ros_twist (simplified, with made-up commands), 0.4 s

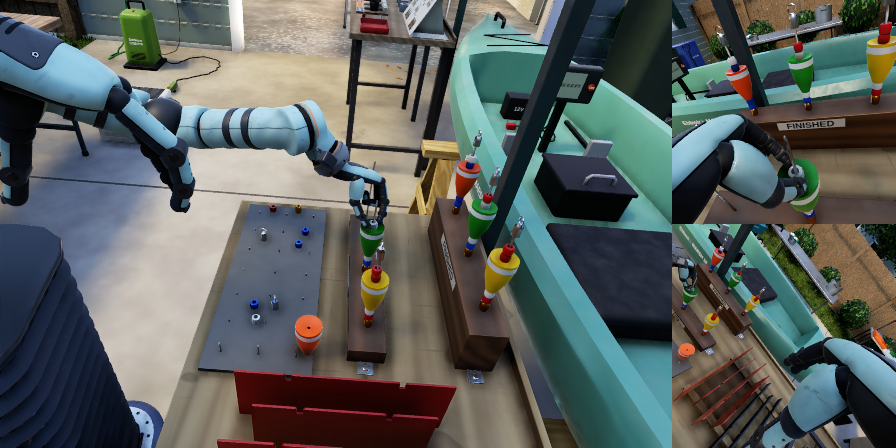R 408 -229 446, 0 0 -100, 100 0 0, 81, tips 13 -10 103, 18 89 104, 3 90 105. L 696 97 147, 17 -47 -87, -94 -35 0, 7, tips 14 -25 104, 14 -52 105, 5 -38 53. Base. Camera 515 -477 616, 15 76 -63, 99 -14 7

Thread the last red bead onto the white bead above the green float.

right_twist: {linear: {x: 0.000, y: 0.000, z: 0.000}, angular: {x: 0.00, y: 0.00, z: 0.00}}
right_gripper: {position: 0.081}
right_thumb: {thumb_x: 0.000, thumb_y: 0.000, thumb_z: 0.000}
right_index: {index_x: 0.000, index_y: 0.000, index_z: 0.000}
right_middle: {middle_x: 0.000, middle_y: 0.000, middle_z: 0.000}
left_twist: {linear: {x: -0.059, y: 0.065, z: 0.000}, angular: {x: 0.00, y: 0.00, z: 0.00}}
left_gripper: {position: 0.023}
left_thumb: {thumb_x: -0.002, thumb_y: 0.023, thumb_z: 0.000}
left_index: {index_x: -0.002, index_y: -0.031, index_z: 0.000}
left_middle: {middle_x: 0.000, middle_y: 0.004, middle_z: 0.019}
cmd_vel: {linear: {x: 0.000, y: 0.000}, angular: {z: 0.000}}
